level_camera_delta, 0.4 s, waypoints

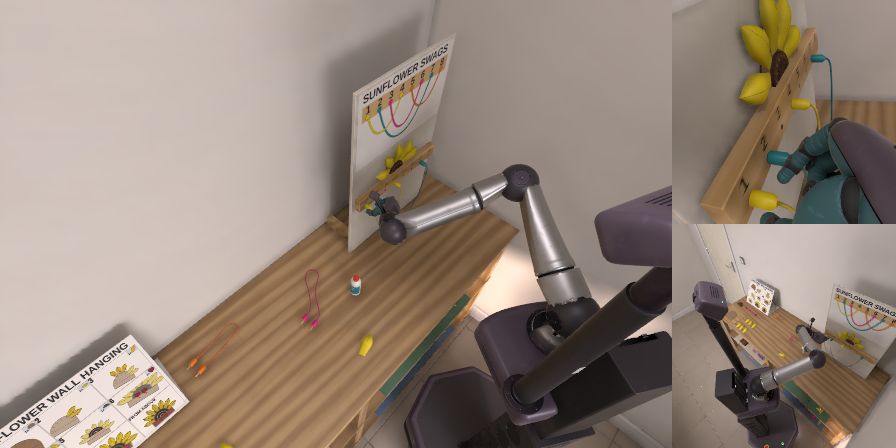R 120 1011 860, -51 69 52, 71 0 70, 17, tips 15 25 124, 15 69 125, 7 45 66, -10 43 59, -22 40 53. Base. Camera 2096, 0 79 62, 100 1 0

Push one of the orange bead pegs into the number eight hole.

R548485452500500500499t500499500i500499500m499498508r501498506l501499506 B500500500
